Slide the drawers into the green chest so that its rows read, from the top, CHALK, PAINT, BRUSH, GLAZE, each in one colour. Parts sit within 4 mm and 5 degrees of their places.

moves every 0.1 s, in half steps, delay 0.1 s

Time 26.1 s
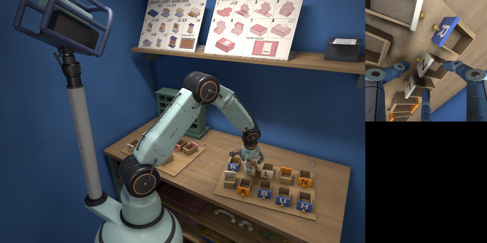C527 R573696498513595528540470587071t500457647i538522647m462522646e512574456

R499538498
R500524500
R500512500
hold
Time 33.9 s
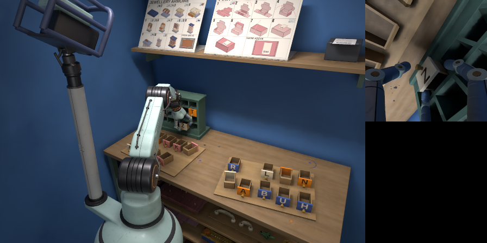C527 R491689603520594528552466578072t500458646i539522646m461522646e467599506

R487500482
R480500472
R478500466
R493504463503502500500
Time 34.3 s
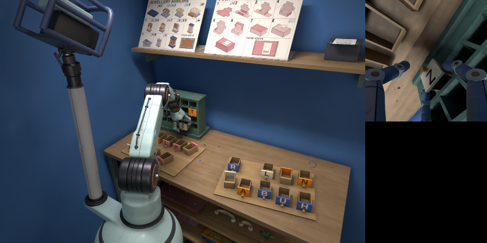C527 R488689599520594528552466578072t500457647i538522646m462522646e465592503

R509510461503504500500
R525512467503506500500
R535512480503508498500
R532506504
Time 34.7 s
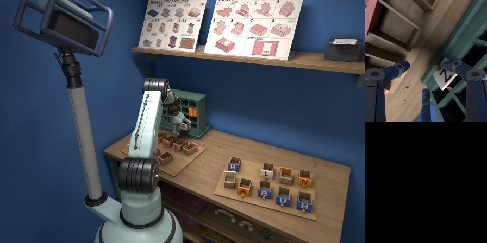C527 R491691592521593530555464575072t500457647i538522646m462522646e467587500

R526500523
R520500530
R514502529
R511500522
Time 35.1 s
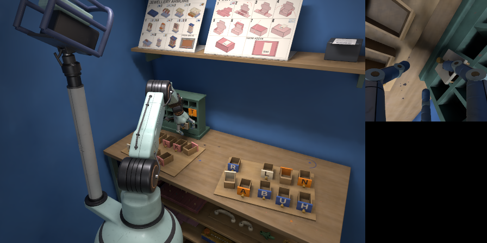C527 R496691596522593529556463575071t500457647i538522646m462522646e469593503

R508500514
hold
hold
hold
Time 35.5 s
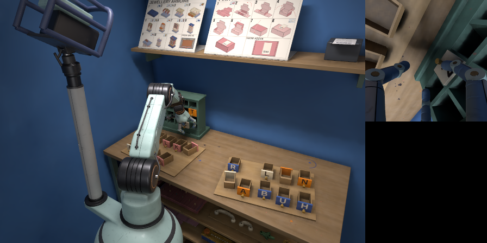C527 R497691598522593530555463575070t500457647i537519646m462522646e469595503

R492502486i501504501
R478500469
R454496447i500501500
R432496426498502501500
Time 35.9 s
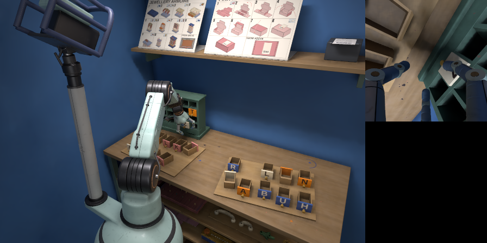C527 R492691592522593530555463574072t500456647i538523647m462522646e467588500

R417492417497502502500
R411492419497502502500
R407492419495502504500
R405490421
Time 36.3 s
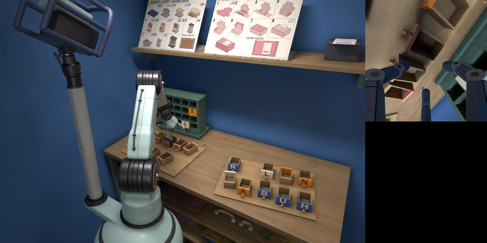C527 R474689575522593528557464574071t500456647i537522646m462522646e459574491

R405490421495502504500
R404492422
R405494423495502504500
R408496424
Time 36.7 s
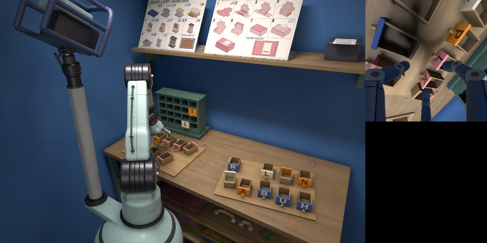C527 R453687557520594527558467574071t500456647i537522646m462522646e450565483

R415502431497502502500
R425508438497502502500
R452516461
R477522482497500502500
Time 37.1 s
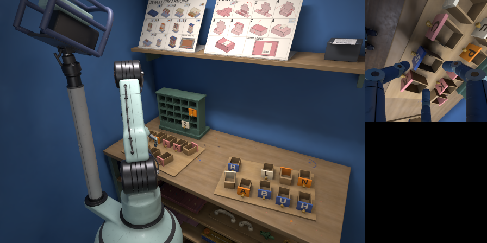C527 R438689545520595525559468574071t500456647i537522646m462522646e443562478

R494518495
hold
hold
hold
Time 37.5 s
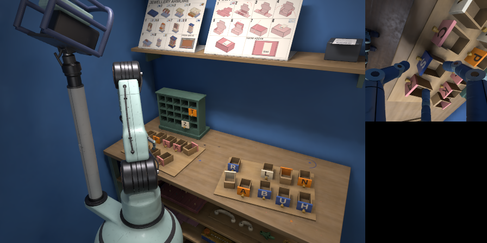C527 R437691544519595524560469574071t500456647i537522646m462522646e442563479

R504518502
R506538505500498500500
R505548504
R501546502
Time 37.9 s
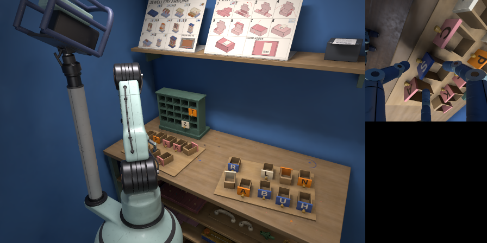C527 R438698545519595524559469575071t500456647i537522646m462522646e442567483

R500538500
R500526500
R500512500
hold
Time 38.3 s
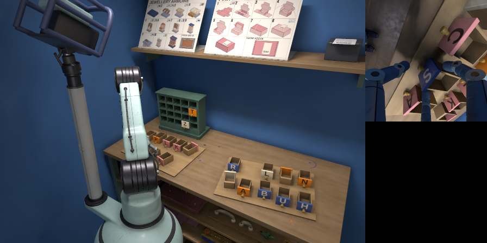C527 R438704545519595524559469575071t500456647i537522646m462522646e441570487

hold
Rt500506500i495497500m505497500
Rt500512500i490494500m510494500
Rt500512500i490494500m510495500
Rt500512500i490494500m510495500
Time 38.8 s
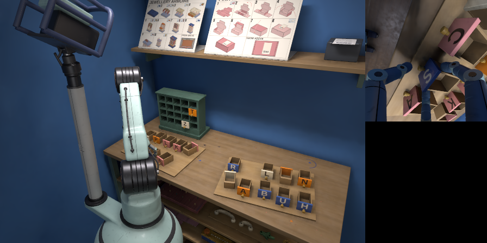C527 R438703545519595524559469575056t500466647i532518647m467518647e441570487

Rt500512500i501501500m499502500
Rt500512500
Rt500512500
Rt500512500
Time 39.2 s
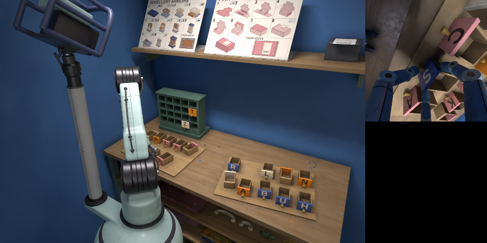C527 R438703545519595524559469575049t500480647i533519647m466519647e441570487

Rt500501499i495497499m505497499
Rt500502497i488493497m512493497
Rt500506494i481489493m519489494
Rt500511493i478488491m522489492
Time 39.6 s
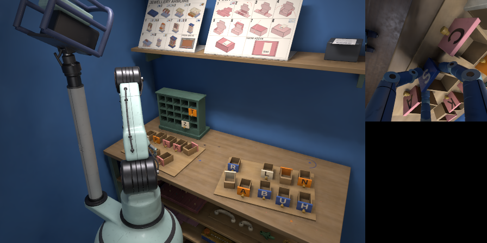C527 R438703545519595524559469575040t500486644i531515646m468515646e441570487

Rt500508495
Rt500504498i479494493
hold
Rt500503499
hold
Rt500503498
hold
R500498500i478495493
R500480500
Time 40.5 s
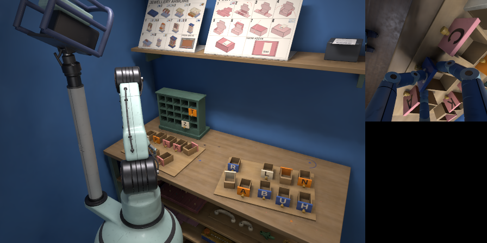C527 R438703545519595524559469575035t500490641i531511645m469513645e441570487

R504458502
R517434517
R539424536
R562430561
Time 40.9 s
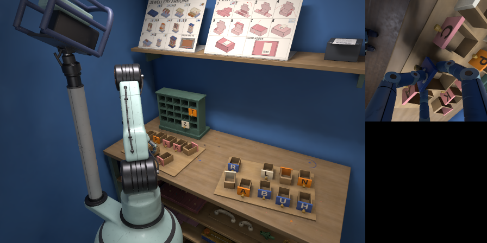C527 R440693547519595524559469575035t500490641i531511645m468513645e445564481

R580446580499498498500
R592460589t500503499
R594466592502498499500
R594470592i478496493
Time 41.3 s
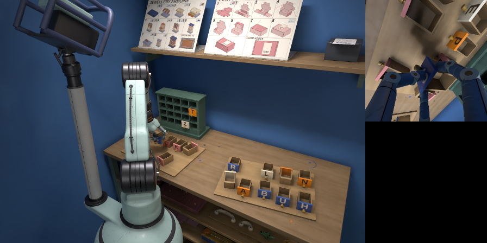C527 R458682564518595524558470576035t500490641i531511645m468512645e453567485

R591474592502498499500m522495493
R585480589502496499500
R574484582
R553490563
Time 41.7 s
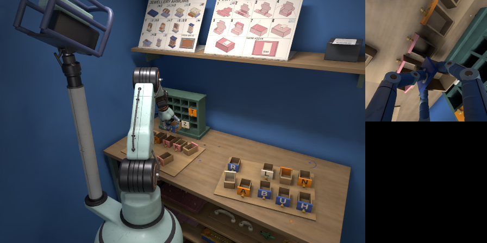C527 R477676584518595524557470577035t500491642i531512645m468513646e461578494

R531496542
R512500521
hold
hold
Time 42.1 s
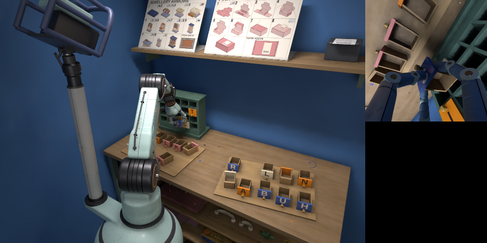C527 R483676592518595524557470577035t500491642i531512645m468513646e463582497

hold
R506498508503498498500
R512498516505498496500
R515500524
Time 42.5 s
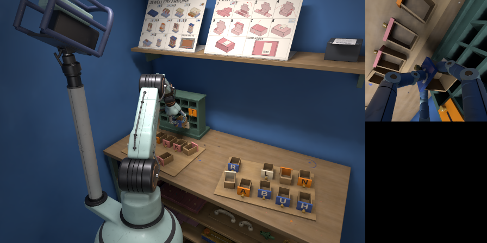C527 R484675593519595526556468576035t500491642i531512645m468513646e463583497

R520500530
R521500532
R520500528
R512500516m523496493
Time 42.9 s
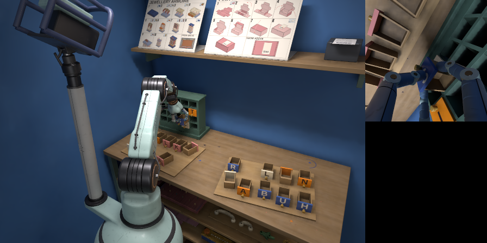C527 R488675599519594527556467576035t500491642i531512645m468513646e465589501

hold
hold
Rt500502499i484495495m516495495
Rt500501500i494499499m506499499
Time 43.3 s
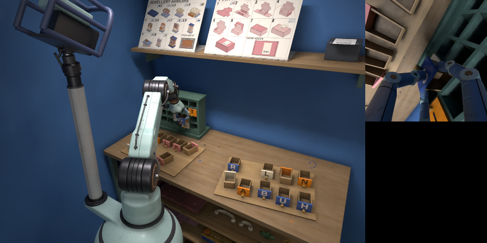C527 R489675600519594527556467576035t500491642i531512646m469513646e465590502

Rt500499500i501501500m499500500
Rt500497500i502502500m497502500
Rt500495500i504503500m496502500
Rt500472503i513511500m487511500
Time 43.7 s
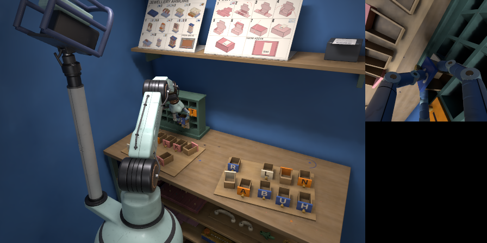C527 R489675600519594527556467576040t500489642i533513646m466514646e465590502

Rt500471504i511511500m489511500
Rt500476503i505507500m495507500
Ri497501500m503501500
Rt500496501
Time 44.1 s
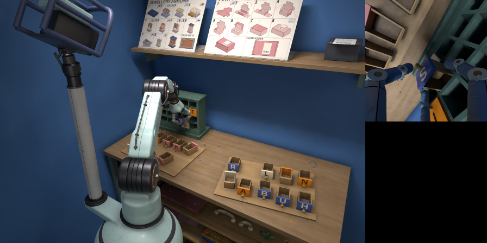C527 R488675600519594527556467576075t500460646i542523646m457522646e465590502

R499500498t500498501m504501501
R495500489m503499500
R486500478t500499500
R480500470m501499500
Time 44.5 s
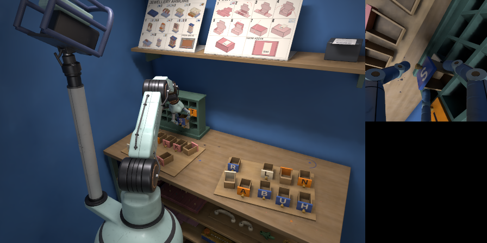C527 R488675599519594527556467576072t500457647i539522646m461523647e465587500

R480500465
R492504461502500499500
R507510463502500496500
R525516470502502496500
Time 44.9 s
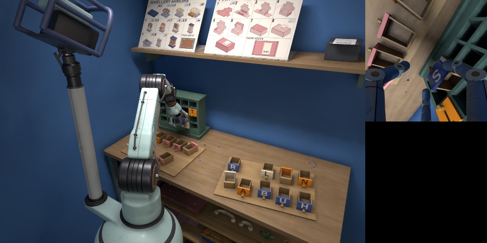C527 R485676591520594528555465576072t500457646i538522646m462522647e464580495

R536516479505504496500
R536506501
R528492524
R523494535
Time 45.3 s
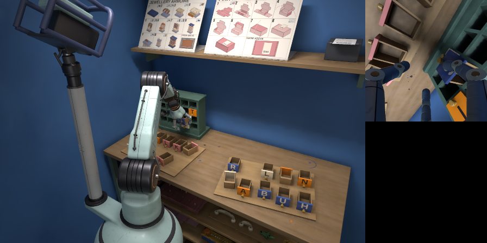C527 R492678589523593530556462574072t500457646i538521646m462522647e466580495

R520502535
R518504531
R514502527
R511502519
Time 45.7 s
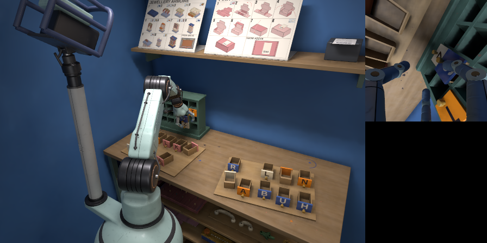C527 R496678596523593529556463574071t500457646i538521646m462522647e468587499

R508500514
hold
hold
Ri500503501
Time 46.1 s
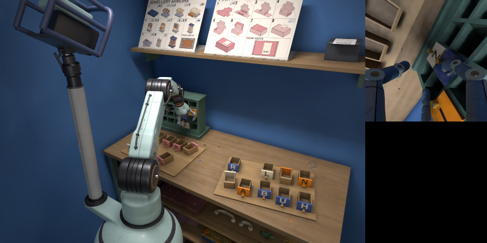C527 R497678598523593530555462574070t500457646i538519646m462522647e469589500

R501500502
R499500498i500504501
R492500486
R485500469i500504500
R497500441i500501500
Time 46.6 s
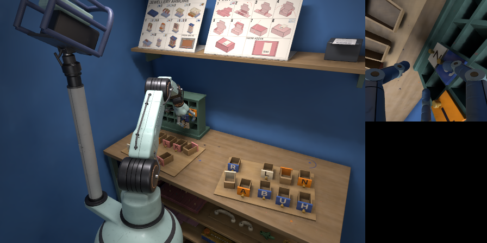C527 R496678595523593530556462574071t500457646i537523647m462522647e468585498

R519502417498498501500i500499499
R552502408i500498500
R579504408498496501500
R592506416
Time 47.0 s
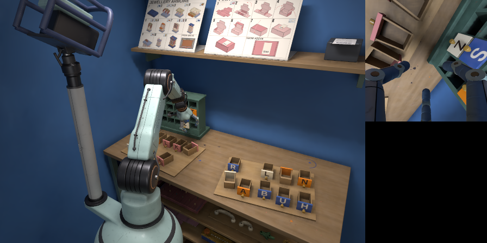C527 R505679576522593530554463575071t500457646i538522647m462522647e473574487

R596506418497496500500
R597504419497496500500
R597504419498496501500
R598504421498496501500
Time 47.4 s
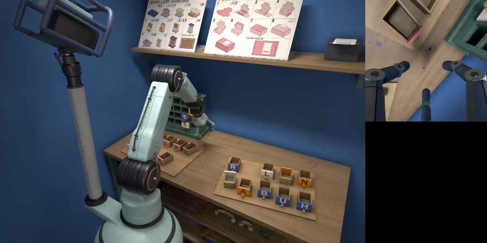C527 R526680559520593530552464577071t500457646i538522647m462522647e482569478

R600506420497496500500
R598504421497496500500
R597504419
R597504419497496500500
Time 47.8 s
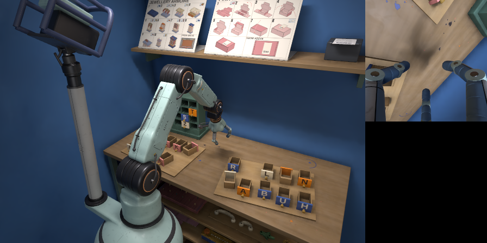C527 R547681541519594530550465579071t500457646i538522647m462522647e492568471

R599506418497496500500
R598506421497496500500
R600506420497496500500
R597506419498496501500
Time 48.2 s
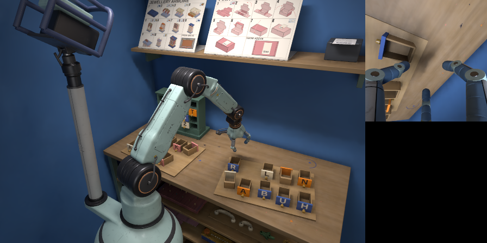C527 R568682524517594529548466581071t500457646i538522647m462522647e503571464

R597504419498496501500
R597506419497496500500
R599506418499496498500
R596506421499496498500
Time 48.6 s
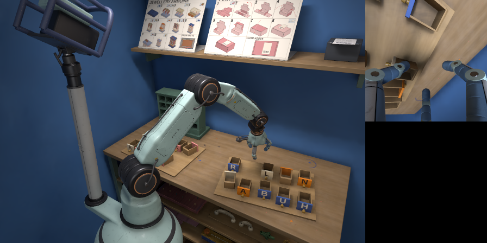C527 R590683506516594529545467583071t500457646i538522647m462522647e514577457

R597506419497496500500
R598506421
R598506421500496500500
R596508421500496500500
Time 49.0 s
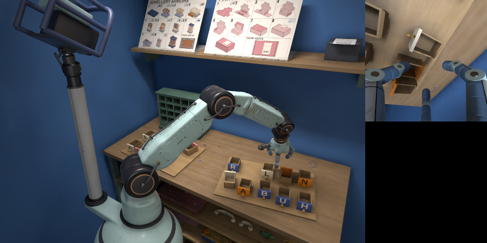C527 R611684489514595529542468585071t500457646i538522647m462522647e527588448

R596510421497496500500
R590516427
R579520438499498498500
R551524461
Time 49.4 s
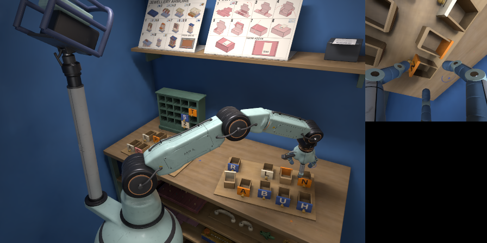C527 R630687473513595528541469586071t500457646i538522647m462522647e538608440

R523524481
R508514494
hold
R501500502
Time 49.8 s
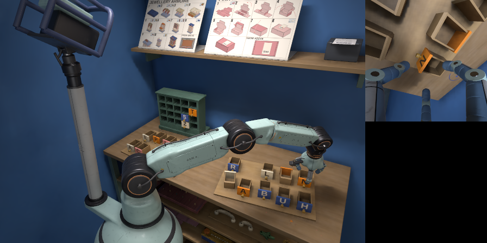C527 R633691470513595528540469586071t500457646i538522647m462522647e541614439

hold
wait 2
R494518502500498500500
R490536503
R491546501
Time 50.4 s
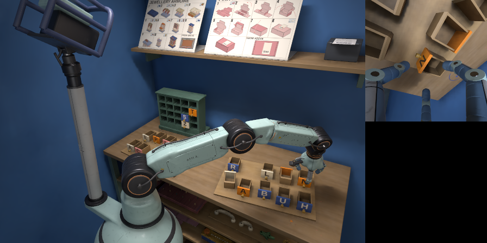C527 R632693471513595528540469586071t500457646i538522647m462522647e540614439

R496546501
R500538500
R501528502
hold
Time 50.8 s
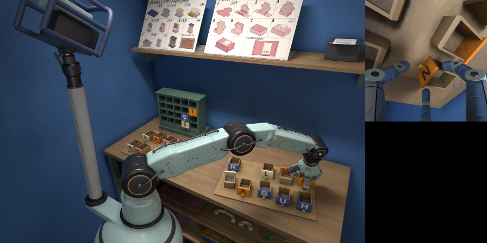C527 R631702471513595528540469586071t500457646i538522647m462522647e541618439

R500504500
Rt500506500i494497500m505497500
Rt500512500i489494500m510494500
Rt500512500i489494500m510494500
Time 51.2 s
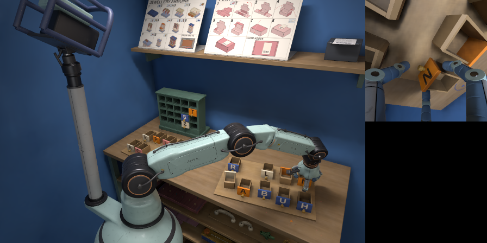C527 R631703471513595528540469586066t500459646i535520647m464521647e541618439

Rt500512500i489493500m511494500
Rt500512500i500501499m500501499
Rt500512500
Rt500512500m500502499
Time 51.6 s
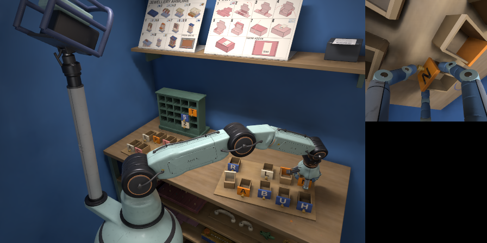C527 R631703471513595528540469586050t500475647i532517648m467518647e541618439

Rt500512500
Rt500500499i495498499m504498499
Rt500502497i488494497m511494497
Rt500505494i481489493m518490494
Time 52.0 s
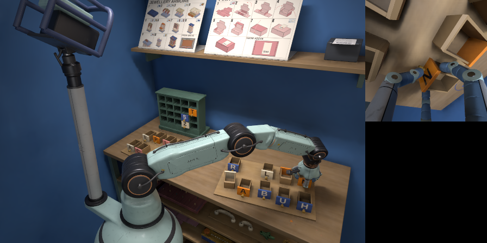C527 R631703471513595528540469586044t500485646i532518647m467518646e541618439

Rt500511493i478488491m522489492
Rt500508496
Ri479494493
Rt500503499
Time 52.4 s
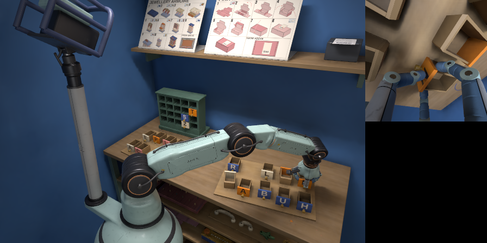C527 R631703471513595528540469586035t500490642i530511645m468513645e541618439

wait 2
R500482500
R497460502
R481438514
R460428529
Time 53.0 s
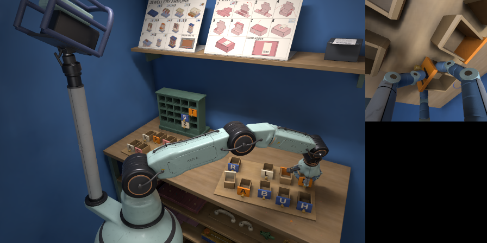C527 R631698471513595528540469586035t500490642i530511645m468513645e539611440

R434436548500502500500i479495493
R413454561500504500500
R400468570
R399476571500504503500
